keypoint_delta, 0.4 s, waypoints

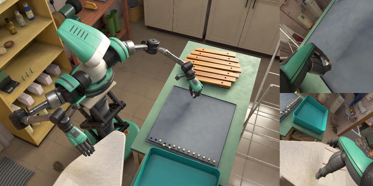R -357 1177 635, 0 100 0, 80 0 -61, 96, tips 15 -12 123, 21 106 124, 4 106 125, -12 107 122, -28 104 102. L 290 1406 1112, 0 100 -1, -59 0 81, 1, tips 15 -34 124, 16 -56 125, 6 -44 71, -10 -40 62, -21 -39 56. Base. Camera 1449, -5 77 63, 100 6 0

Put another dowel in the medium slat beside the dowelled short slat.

R500500500t500500500i500500500m500500500r500500500l500500500 L500457501503501496498501503t500493498i501506498m500500495r500499497l500499498 B500500500
